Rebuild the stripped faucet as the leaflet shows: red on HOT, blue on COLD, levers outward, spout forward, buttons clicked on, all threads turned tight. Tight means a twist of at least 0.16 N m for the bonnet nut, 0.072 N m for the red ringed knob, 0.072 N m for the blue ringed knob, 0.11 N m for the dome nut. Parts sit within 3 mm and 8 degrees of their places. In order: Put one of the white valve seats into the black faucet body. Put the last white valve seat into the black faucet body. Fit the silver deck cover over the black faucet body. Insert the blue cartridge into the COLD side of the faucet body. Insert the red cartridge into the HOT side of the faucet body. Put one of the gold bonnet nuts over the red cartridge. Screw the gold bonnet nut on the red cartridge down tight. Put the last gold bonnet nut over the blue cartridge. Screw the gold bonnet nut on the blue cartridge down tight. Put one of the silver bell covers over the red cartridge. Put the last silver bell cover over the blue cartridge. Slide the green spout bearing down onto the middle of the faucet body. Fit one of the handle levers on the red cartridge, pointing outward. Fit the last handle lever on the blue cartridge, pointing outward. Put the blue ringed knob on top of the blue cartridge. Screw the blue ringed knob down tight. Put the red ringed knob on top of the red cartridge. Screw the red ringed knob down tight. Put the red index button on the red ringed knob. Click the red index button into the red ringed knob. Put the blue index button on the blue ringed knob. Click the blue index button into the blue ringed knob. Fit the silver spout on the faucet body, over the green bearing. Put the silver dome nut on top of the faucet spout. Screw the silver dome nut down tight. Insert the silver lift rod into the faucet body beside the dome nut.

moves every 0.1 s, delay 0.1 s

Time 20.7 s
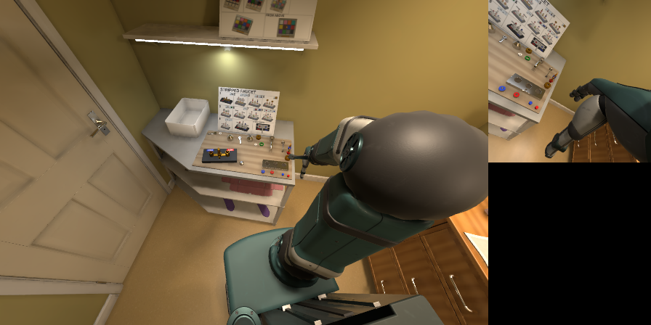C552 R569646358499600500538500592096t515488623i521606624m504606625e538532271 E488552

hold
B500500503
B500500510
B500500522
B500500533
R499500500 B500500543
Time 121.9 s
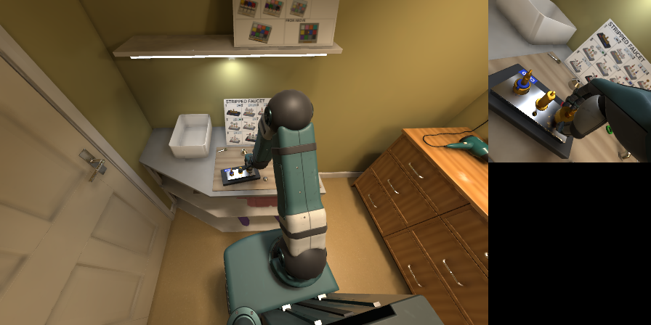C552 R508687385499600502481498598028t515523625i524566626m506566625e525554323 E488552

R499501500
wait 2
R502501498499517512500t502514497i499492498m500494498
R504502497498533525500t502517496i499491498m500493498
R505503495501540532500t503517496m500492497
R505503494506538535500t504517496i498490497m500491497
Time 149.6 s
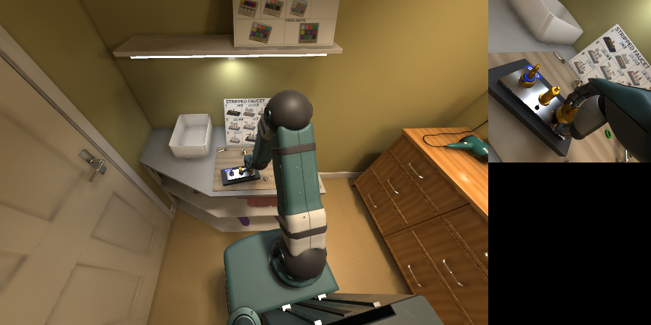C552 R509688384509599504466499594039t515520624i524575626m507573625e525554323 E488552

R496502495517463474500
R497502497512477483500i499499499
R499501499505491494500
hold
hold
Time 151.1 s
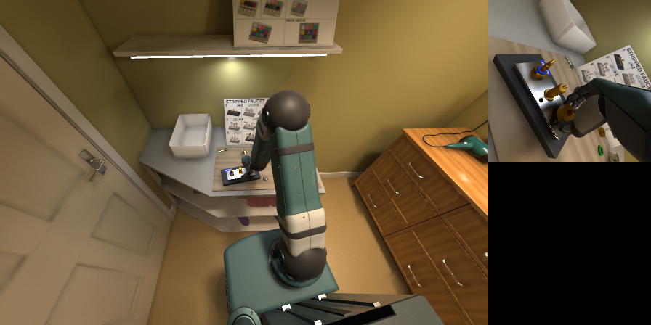C552 R509688384509600504467499594029t515527624i524571625m506570625e524554323 E488552

R505499501496540528500t502509498
R506500499499539529500m500496499
R505501498504537531500t502511498
R505502497508535532500t502510498
R504504496513532534500t502511497
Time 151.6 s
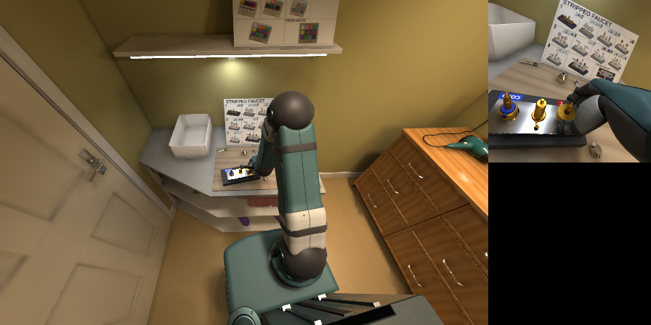C552 R509688384464592512529498596029t514527624i524571625m506570625e527556325 E488552

R504505496516526533500t503513497i499494499m500495499
R503503497512516522500t503514496i499493498
Rt503515496i499492498m500494498
R501500500
Rt503510497i499495499m500497499
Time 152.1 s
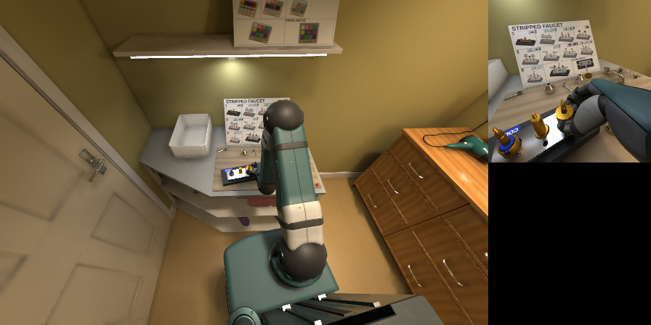C552 R510689383441569542557500582029t514527624i524571625m506570625e526566335 E488552

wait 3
Rt502511498
R500499501499499498500t502508499i500496500m500498500
R498498503492489485500t501503500i500499500m500499500
R497497505485478471500t500499500i500501500m500501500
R496496505485469464500t499497500i500503500m500503500
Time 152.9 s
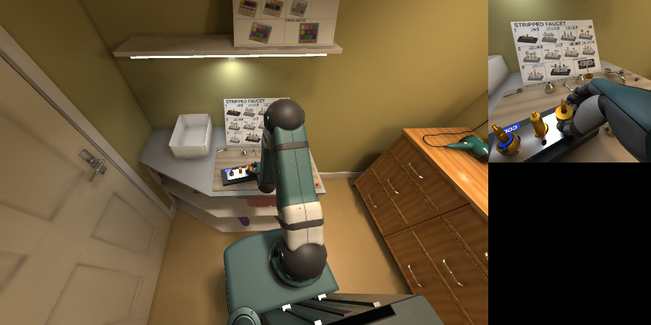C552 R510689383445576535553498585030t515526624i524571626m506570625e526564333 E488552

R495496504488464464500t499497500i500504500m500504500
R494497503494461466500
R494498501499458468500t500497500i500500499m500501500
R494499499504458470500t500497500i500499500
R494500497509458471500m500501500
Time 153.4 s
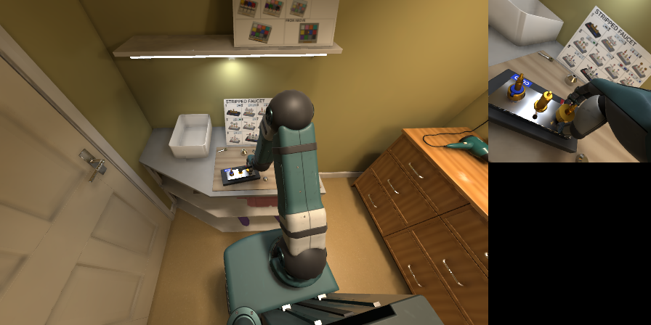C552 R509688384500600501481499598038t515521624i524574625m506574625e525554323 E488552

R495501496514459472500
R496502495517463474500
R497502496512477484500
R500501499
R501500500501499499500
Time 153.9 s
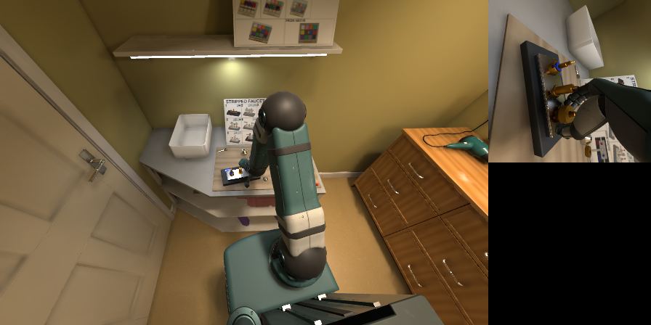C552 R509688383531590530430500572040t515520624i524574625m506575625e522555324 E488552

R500500500
hold
Rt501506500i500495500m500496500
R500499500499501501500
R500499500498502501500i500495500m500496500
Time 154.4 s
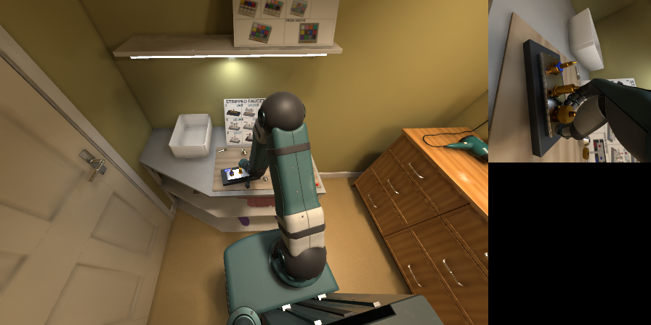C552 R509688383531590531429500571038t515521624i524573626m506574625e522555324 E488552

R501500500498503502500t500504500i500500499m500501500
R501500500498503502500t500504500
R501500501497504503500t500502499i500496499m500498499
R501499501496508506500t500507498i499492499m500493498
R502499503491519514500t501512497i499490499m500491498
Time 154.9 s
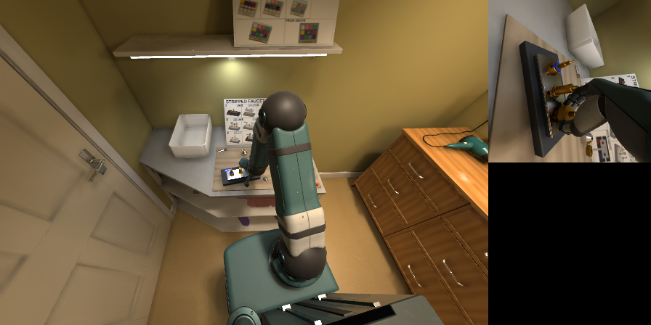C552 R509688383529592526433500574031t515526625i524572625m506573625e522555324 E488552

R504499503487531521500t501514496i499491498
R505498503488537525500t502514496i499491498
R506499502491539527500
R506500501495540528500i498491498
R506500499499539529500
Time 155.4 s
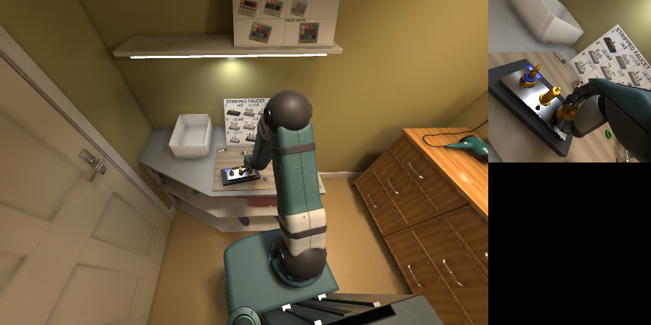C552 R509688384494600500488499599028t515527624i525570625m506570625e526555324 E488552

R506501498504538531500
R506502496508536533500
R506503495513532534500
R505504495516526533500
R504503496512515521500
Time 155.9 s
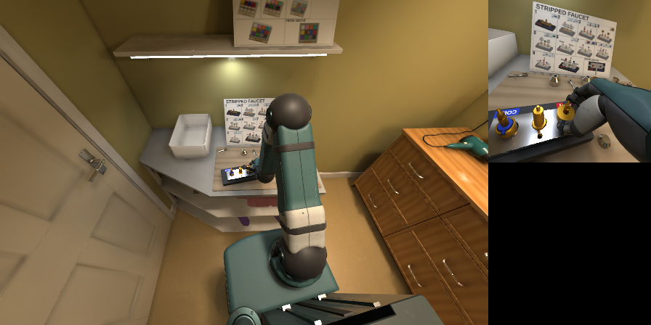C552 R510689384448579531550499587028t515527624i525570626m506570624e527564333 E488552

R502501498505506508500
hold
hold
R498498503492489484500t502509498i499493498m500498499
R497496505484477469500t501503500i500498500m500499500
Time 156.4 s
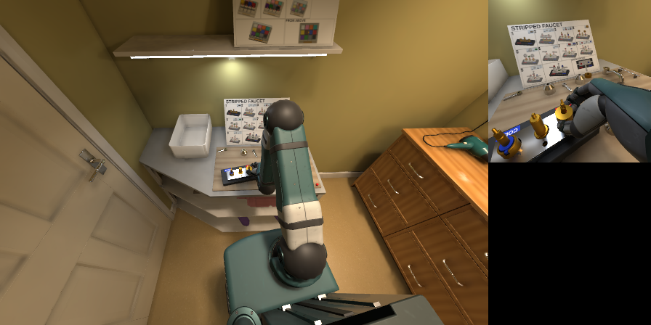C552 R510689383441569542558500582029t515526624i524570626m507569624e526567335 E488552

R495495505484468463500t499499500i500501500m500502500
R494497504489463464500t499497500i500503500m500504500
R494498503495460466500t499496500i500504500m500505500
R494498501500459469500
R494499499504458470500t500497500m500501500
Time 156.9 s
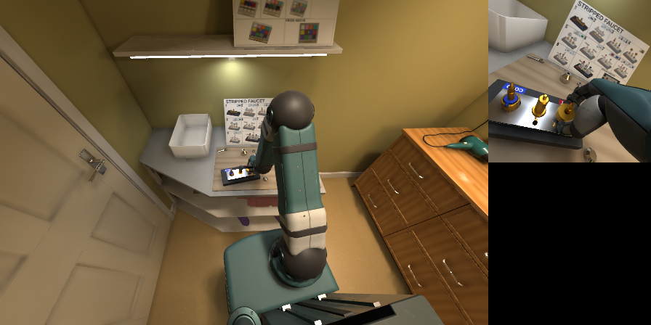C552 R509688384489599501496498600037t515523624i524574626m507574624e525554324 E488552

R495500498508458471500m500500501
R495501496514459472500t500498500i499499500
R496502495517463474500
R498501496512477484500
R499500499505492494500
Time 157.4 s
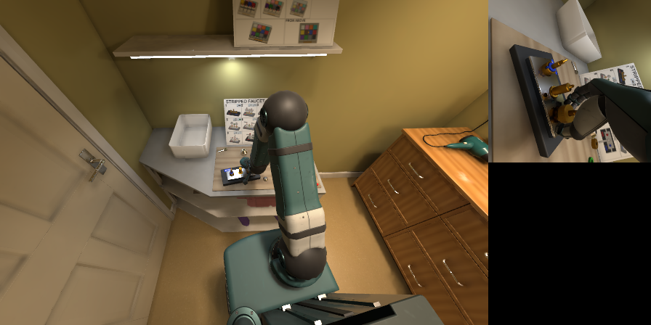C552 R509689383530591529432500573040t515520624i524574626m507574625e522555324 E488552

R500500500
hold
Rt500505500i500494500m500495500
R500500500499501501500
R500500500498502501500i500498499m500499499
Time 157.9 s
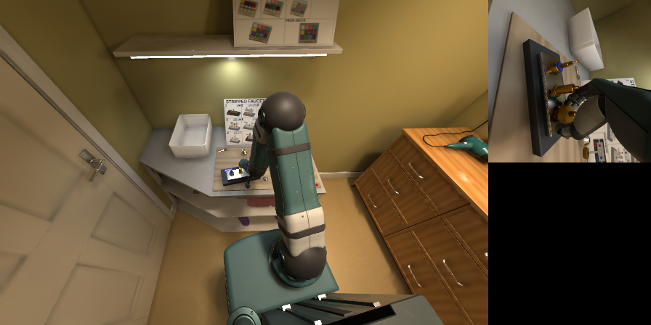C552 R509688383531590531430500571034t515523624i524572626m507572626e522555324 E488552

R501500500498502502500t500504500i500500499m500501499
R501500500498503502500
R501499500497505503500t500504500
R501499501495508506500t500504500
R502499503491519513500t500504499i500497500m500497500
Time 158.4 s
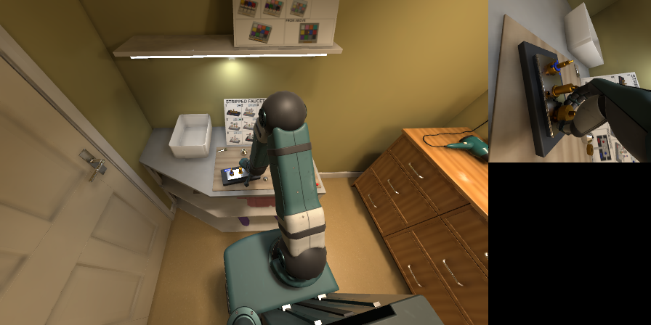C552 R509688383529592525434500575032t515527624i524573625m507574625e522555324 E488552

R503499504487531521500t501509498i499494499m500495499
R504499504488538526500t502514496i499491498m499493498
R505499502491539527500t502509498i499495499m500496499
R505499500496539528500t503511497i499494499m500496499
R505500499499539529500
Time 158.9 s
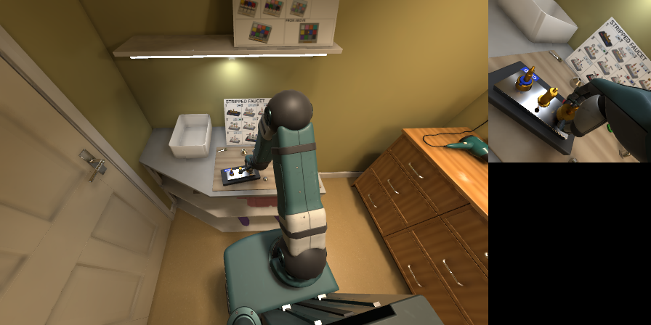C552 R509688384494600500488499599029t514528624i524572625m506571625e525554324 E488552

R506501498504537531500
R506502497508535532500t503512497i499493499m500495499
R505503496513532534500t502510498m500496500
R504504496516526533500
R504503497512516522500t503512497
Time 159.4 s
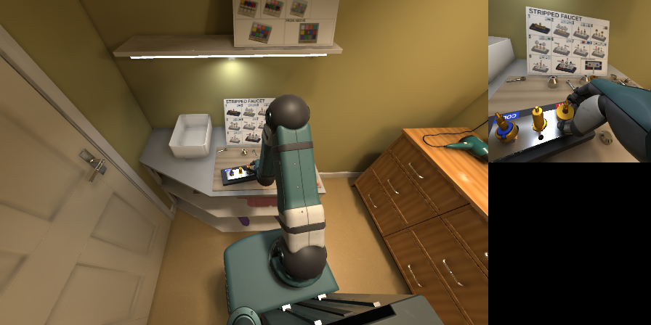C552 R509689383448579531550499587029t514527624i524571626m507571625e527560330 E488552

Rt503514496i499493498
Rt503516495i499492498m499496498
Rt503517495m499495498
hold
R499499502495494491500t501508498i500496499m500498499
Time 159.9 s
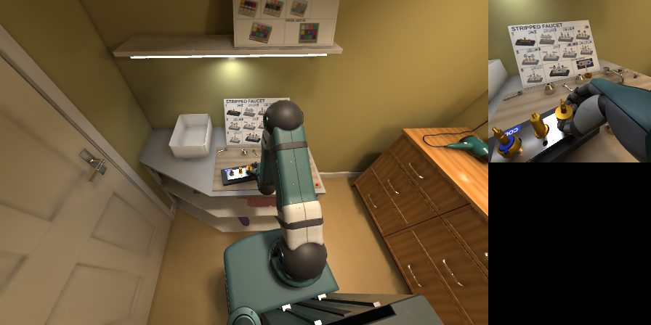C552 R510689383441569542558500582029t515527624i524571625m506570625e526567335 E488552

R498497505487483476500t500500501i500501500m500500501
R497496505484473466500t500498500i500502500m500503501
R495496505487466464500t499496500i500505500m500505501
R494497504491461465500m500505500
R494497502496459467500i500502500m500501500
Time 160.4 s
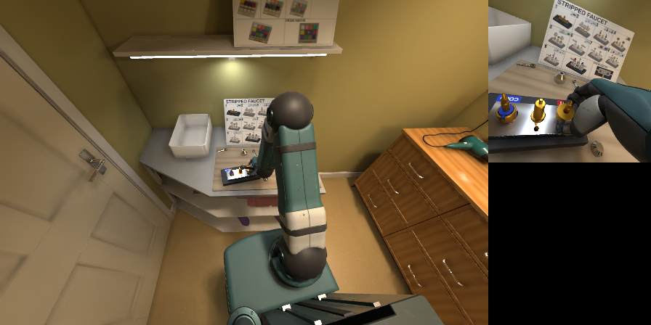C552 R509689384472596507519498598036t515523625i524575625m506574625e527557326 E488552

R494498500502458469500t500497500i500499500
R494499498507458471500t500497500m500499500
R495501497511459472500
R496502495516459472500
R497502495515469478500
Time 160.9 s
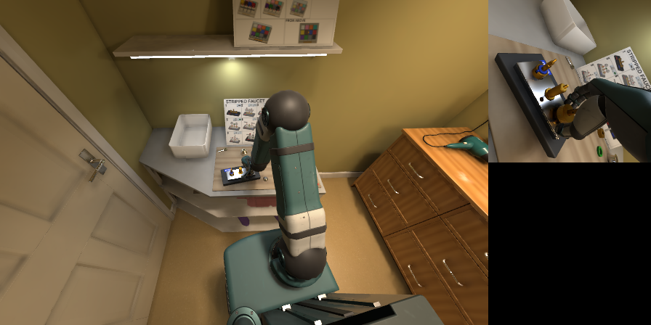C552 R509688383526594521440499580040t515520625i524575625m506574625e523555324 E488552

R498501498508485489500
R499500500502496497500
hold
hold
R500500500499501501500t500506500i500495500m500495500
R501500500499502502500
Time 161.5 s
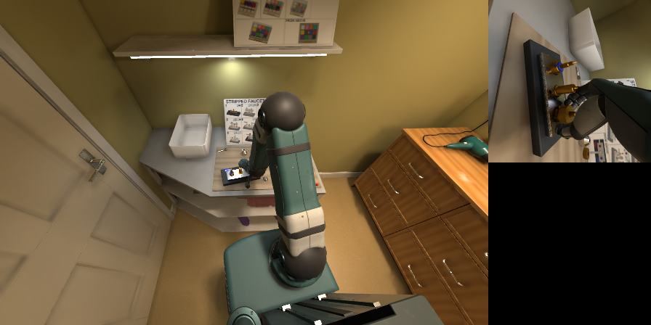C552 R509689383531590531429500571040t515520625i524575625m506574625e522555324 E488552

R501499500498503502500i500495500m501500500
R501500500498503502500t500505500i500501500m500501500
R501500500497504503500t500504500i500501500
R501500501495508506500t500505500
R503499503491519514500t500503499i499496499m500496499
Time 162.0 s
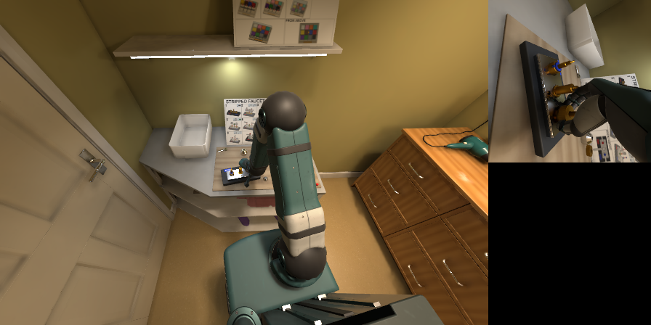C552 R509689383529592525434500575032t515527625i524573626m506574626e522555324 E488552

R504498504487531521500t501508498i499493499m500493498
R504499504488537526500t502514496i499490498m500491497
R505499502491539527500i499490498m500493498
R506499500496540528500t502516495i499490498m500493498
R506500499499539529500
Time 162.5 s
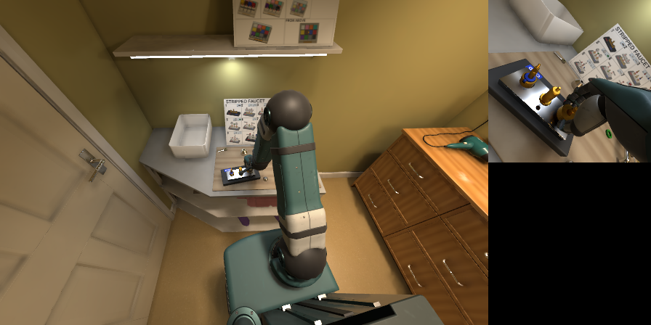C552 R509688384499600501481499598028t515528624i525571625m506571625e525554324 E488552

R506501498504537530500
R506502497508535532500t502515496i498490498
R506503496514532534500
R505504495516527533500
R504503496512516522500m500496499
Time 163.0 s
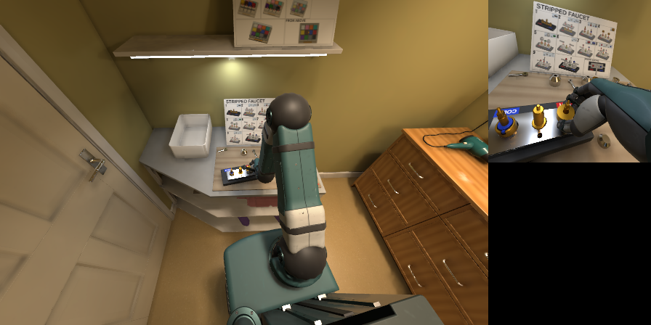C552 R510689384451583526545499589028t515527624i525571626m506570624e527560330 E488552

hold
hold
hold
hold
R498498503492489484500t502514496i498492498
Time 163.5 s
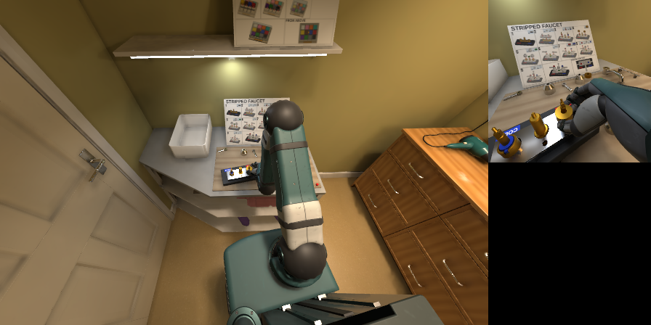C552 R510689383441569542558500582028t515527624i524571626m507570624e526567335 E488552

R496496505484476469500t501506499i499497499m500499500
R495496505484468463500t499499500i500501500m500501500
R494497504489463464500t499497500i501503500m500503500
R494497503494460466500t499495500i501504500m500505500
R494498501499459468500t500492500i500504500m500506501
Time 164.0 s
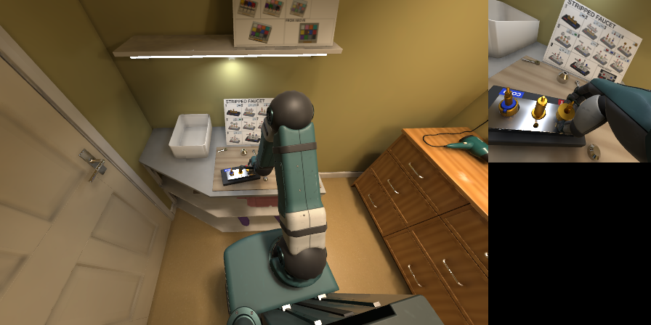C552 R509689384483599502504499600035t515524625i525574626m507573625e526555324 E488552

R494499499505458470500t500495500i499501500
R495500498509458471500i499499500m500499500
R495501496514459472500
R496502495516463474500m500498500
R497502496512476483500
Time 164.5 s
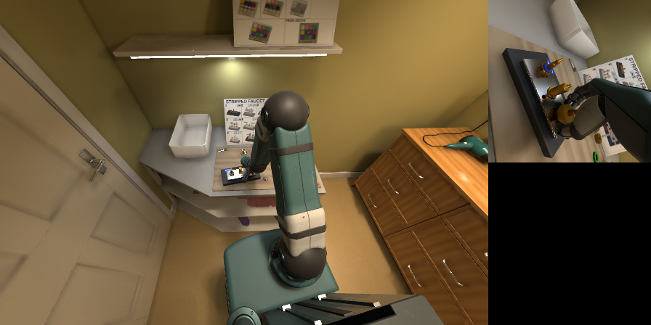C552 R509689383525595520440499580041t515519625i524575626m507575625e523554323 E488552

R499500499
hold
hold
R500500500499501501500t500505500i500494500m500495500
R500500500498502502500
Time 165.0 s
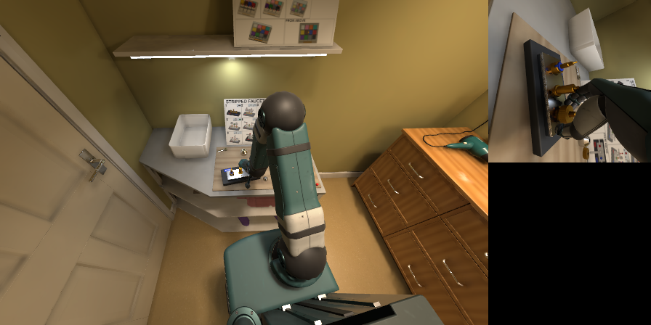C552 R509689383531590531430500571039t515520625i524573626m507574625e522555324 E488552

R501500500498503502500t500505500i500494500m499500500
R501500500498503502500t500505500i500500499m500501500
R501500500497505503500t500505500
R502500501495508506500t500505500
R503499503491519513500t500502499i499498500m500498499
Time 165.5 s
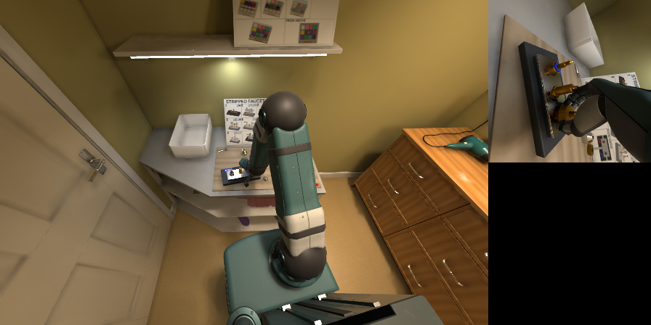C552 R509689383529592525434500575032t515527625i524573625m506574626e522555324 E488552

R504498504487531521500t501507498i499494500m500495499
R504499503488537526500t502513496i499491499m500492498
R505499502491539527500t502515496i499491498m500492498
R506500500496539528500t502515496i499491498
R506501499500539529500m499492498
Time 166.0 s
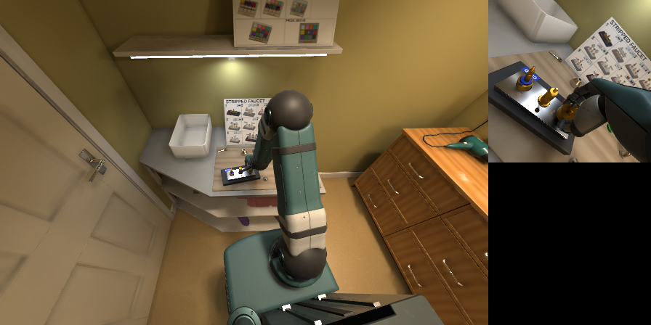C552 R509688384494600500488499599029t515528624i524571626m507572625e525554324 E488552

R506502498504537531500
R506502497508535532500
R505503496513532534500
R505504495516527533500
R504503496511516522500i498491498m500495499
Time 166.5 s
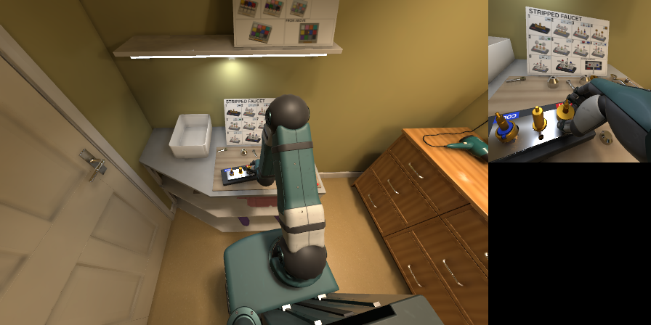C552 R510689383445575536553499585028t515528624i525571626m506570625e527564333 E488552

R502501498505506509500
hold
hold
R498499503491489484500t502512497i499493498m500497499
R496497506484476469500t501504499i500498500m500499500
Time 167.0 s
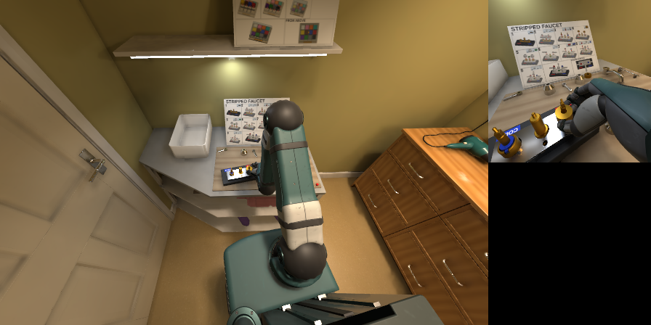C552 R510689383442571541557499582028t515527624i524571626m506570624e526567335 E488552

R495496505484468463500t499499500i500501500m500502500
R495497504489463464500t499497500i500503500m500504500
R494498503494460466500t499495500i500505500m500505500
R493498501499458468500i500504500
R494498499504458470500t500495500i500501500m500501500
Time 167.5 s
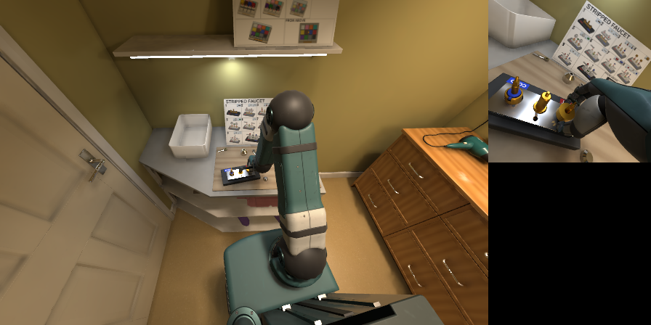C552 R509689384488599501497499600037t515523624i524576626m506574625e526555325 E488552

R495500498509458471500i500498500
R495501496514459472500
R496502495517463474500
R497501496512477483500
R499501499505491493500
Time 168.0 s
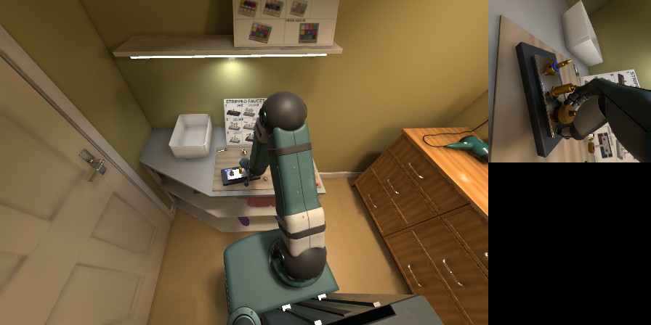C552 R509689383531590530430500572041t515519624i524575626m506575625e522555324 E488552

R500500500
hold
Rt500505500i500494500m500496501
R500500500499501501500
R500500500498502502500t500505500i500494500m500501500
R501500500498503502500t500504500i500500499
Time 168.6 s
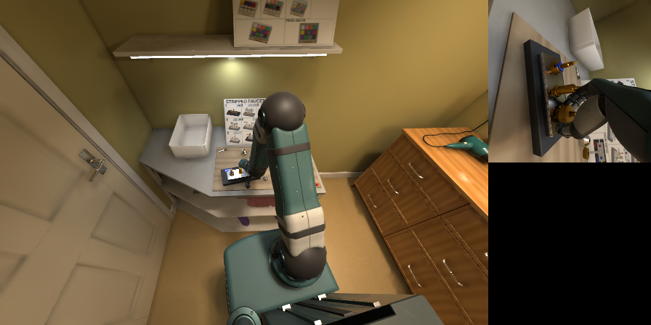C552 R509689383531590531430500571034t515523624i524572626m506573626e522555324 E488552

R501500500498503502500t500504500
R501499501497504503500t500504500
R501499502495509506500t500504500
R503499503490523516500t500501500m500499500
R504499504486537525500t501505499i499497500m500497500
